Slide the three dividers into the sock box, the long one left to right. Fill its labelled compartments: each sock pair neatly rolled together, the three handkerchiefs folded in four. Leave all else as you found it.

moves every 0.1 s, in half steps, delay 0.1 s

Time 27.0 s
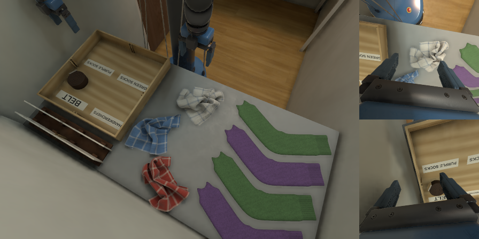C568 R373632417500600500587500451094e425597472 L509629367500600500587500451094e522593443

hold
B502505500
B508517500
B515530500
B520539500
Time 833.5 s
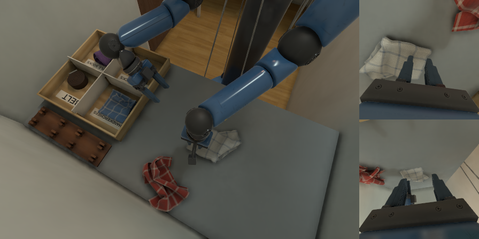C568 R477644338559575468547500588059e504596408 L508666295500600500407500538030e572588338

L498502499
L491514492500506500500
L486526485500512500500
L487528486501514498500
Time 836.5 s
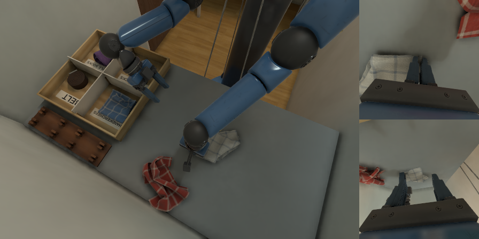C568 R477644338559575468547500588059e504596408 L506677290500600500412500548007e564582331

L507508500500500500500
L506506501
hold
hold
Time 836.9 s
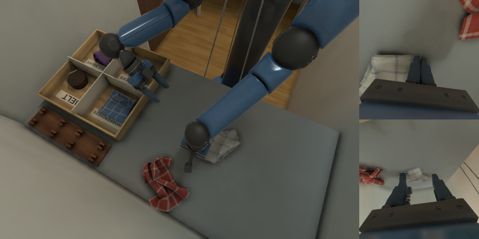C568 R477644338559575468547500588059e504596408 L507677290499600500412500548007e565582332

hold
L505496503
L505486503
L502474504499500497495
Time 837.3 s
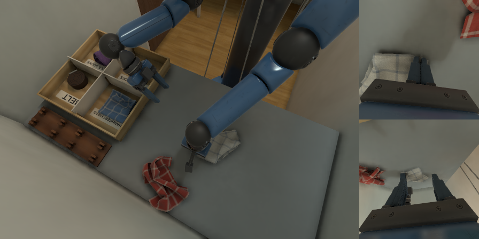C568 R477645338559575469547500588059e504596407 L508676290500600500412500548006e567584333

L505470507
L507464508500490500500
L507458511500480500500
L508456514500476500500
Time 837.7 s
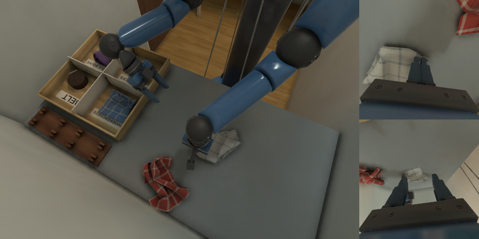C568 R477644338559575469547500588059e504596407 L509668292501600500409501541002e571587336

L509460517500474500500
L509464517501474498500
L508468514501474498500
L508474514500472500500
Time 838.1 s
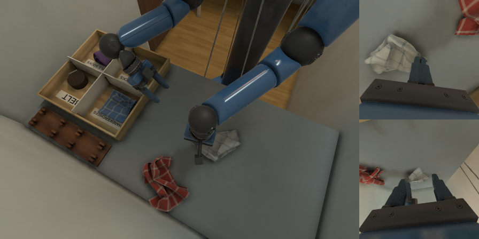C568 R477644338559575469547500588059e504596407 L511660295501600500403501523002e575589340

L507476516500472500500
L509476517500474500500
L509476517500474500500
L508480514500472500500
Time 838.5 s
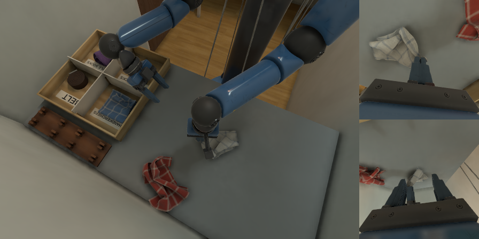C568 R477645338559575469547500588059e504596407 L513654299501600500400501502002e579591343

L506480513500472500500
L505480515502474501500
L505480515502474501500
L505482512500474500500
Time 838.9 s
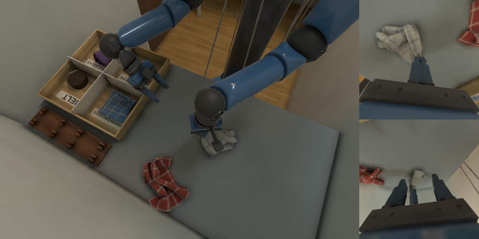C568 R477645338559575469547500588059e504596407 L514650302500600500402500481002e581592345

L503482511500474500500
L504482514500474500500
L501482514500474500500
L501484514500474500500
